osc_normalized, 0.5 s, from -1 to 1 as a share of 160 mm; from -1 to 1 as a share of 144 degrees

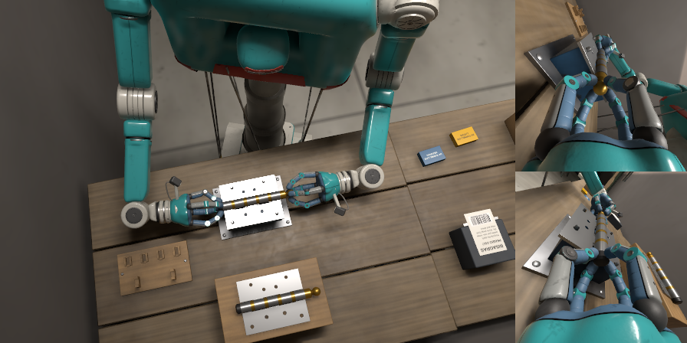R 396 -60 932, -27 96 -10, 96 27 -1, 16, tips 0 -14 122, 15 0 122, 0 15 122, -15 0 121. L 324 125 932, 36 -93 0, 40 15 90, 17, tips 0 14 123, 16 0 123, 0 -16 123, -15 0 123. Base. Camera 619 85 1943, -32 -6 -95, -17 99 0

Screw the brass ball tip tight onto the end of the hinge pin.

[0.000, 0.000, 0.000, 0.000, 0.000, 0.000, 0.98, 0.000, 0.000, 0.000, 0.000, 0.000, -0.006, 0.000, 0.000, -0.006, 0.000, 0.000, 0.000, -0.001, 0.000, -0.002, 0.037, -0.096, 0.000, 0.99, 0.000, -0.088, -0.066, -0.149, 0.000, -0.106, 0.000, 0.143, -0.101, 0.137, 0.000, -0.103, 0.000, 0.000, 0.000]
